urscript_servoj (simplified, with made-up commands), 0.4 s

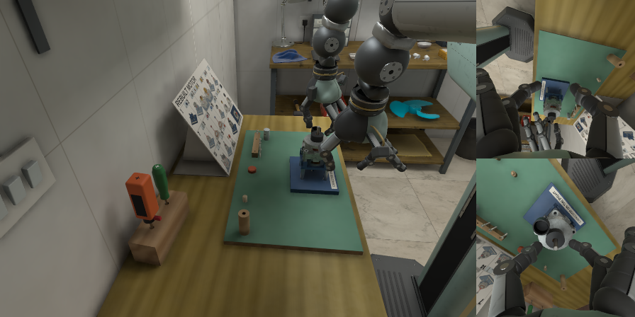R joints 109 10 -111 110 -67 13 44, 433 0 1034, -1 0 -100, -81 59 1, 43, tips 0 -31 145, 23 102 129, 0 29 147, -23 101 131. L joints 122 64 -117 138 -71 11 -4, 382 235 1079, 4 -17 -98, 98 21 0, 46, tips 0 33 145, 23 -102 130, 0 -31 146, -23 -102 130. Torso joints 824. Base. Camera 489 771 1459, 19 -79 -58, -98 -20 -4
right: servoj([1.9070, 0.1813, -1.9320, 1.9179, -1.1736, 0.2215, 0.7743])
right: rq_move(168)
right: set_thumb([0.000, -0.031, 0.145])
right: set_index([0.023, 0.102, 0.129])
right: set_middle([0.000, 0.029, 0.147])
right: set_ring([-0.023, 0.101, 0.131])
left: servoj([2.1322, 1.1101, -2.0446, 2.4112, -1.2363, 0.2001, -0.0700])
left: rq_move(163)
left: set_thumb([0.000, 0.033, 0.145])
left: set_index([0.023, -0.102, 0.130])
left: set_middle([0.000, -0.031, 0.146])
left: set_ring([-0.023, -0.102, 0.130])
set_torso([0.824])
set_base([0.000, 0.000, 0.0000])

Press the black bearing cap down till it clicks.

right: servoj([1.9059, 0.1785, -1.9323, 1.9145, -1.1740, 0.2218, 0.7735])
right: rq_move(193)
right: set_thumb([0.000, -0.024, 0.145])
right: set_index([0.023, 0.103, 0.129])
right: set_middle([0.000, 0.021, 0.147])
right: set_ring([-0.023, 0.103, 0.129])
left: rq_move(162)
left: set_thumb([0.000, 0.034, 0.145])
left: set_index([0.023, -0.103, 0.130])
left: set_ring([-0.023, -0.103, 0.130])
set_base([0.000, 0.000, -0.0002])
